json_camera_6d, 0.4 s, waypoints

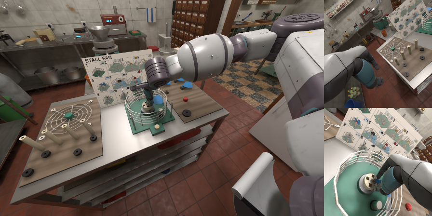R -70 -41 623, 4 70 72, -37 -65 66, 8, tips 21 38 153, 24 78 154, 9 56 78. L -620 103 197, 0 70 71, 19 70 -69, 18, tips 21 -31 153, 23 -84 155, 9 -54 93. Base. Head -33 45. Camera 495, 0 -71 -70
{"right": {"position": [-0.070, -0.041, 0.623], "rotation": [-0.926, 0.298, -0.232, -0.375, -0.653, 0.658], "gripper": 0.008, "thumb": [0.021, 0.038, 0.153], "index": [0.024, 0.078, 0.154], "middle": [0.009, 0.056, 0.078]}, "left": {"position": [-0.620, 0.103, 0.197], "rotation": [0.982, -0.135, 0.129, 0.187, 0.699, -0.691], "gripper": 0.018, "thumb": [0.021, -0.031, 0.153], "index": [0.023, -0.084, 0.155], "middle": [0.009, -0.054, 0.093]}, "base": [0.000, 0.000, 0.000], "head": [-0.576, 0.780]}

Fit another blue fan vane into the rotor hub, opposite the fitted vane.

{"right": {"position": [-0.063, -0.045, 0.622], "rotation": [-0.923, 0.304, -0.234, -0.381, -0.647, 0.660], "gripper": 0.014, "thumb": [0.022, 0.033, 0.154], "index": [0.023, 0.082, 0.155], "middle": [0.009, 0.054, 0.089]}, "left": {"position": [-0.620, 0.103, 0.197], "rotation": [0.981, -0.137, 0.137, 0.194, 0.697, -0.690], "gripper": 0.018, "thumb": [0.022, -0.031, 0.153], "index": [0.023, -0.085, 0.155], "middle": [0.009, -0.054, 0.093]}, "base": [0.000, 0.000, -0.001], "head": [-0.575, 0.780]}
